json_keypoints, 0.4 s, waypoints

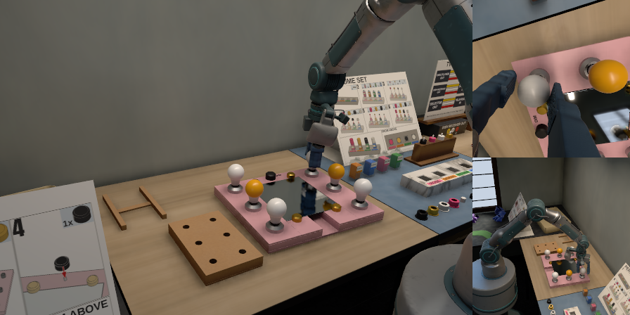R 617 -65 79, 0 1 -100, -90 44 0, 54. Base. Camera -196 572 514, 83 -40 -39, -42 -91 4
{"arm": {"points": [616.3, -66.6, 198.6, 649.8, -81.9, 78.5, 583.4, -48.9, 78.7]}, "base": [0.0, 0.0, 0.000]}

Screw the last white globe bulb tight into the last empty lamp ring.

{"arm": {"points": [617.1, -89.4, 198.8, 649.3, -70.5, 78.8, 585.2, -107.9, 78.7]}, "base": [-0.1, -0.1, 0.000]}
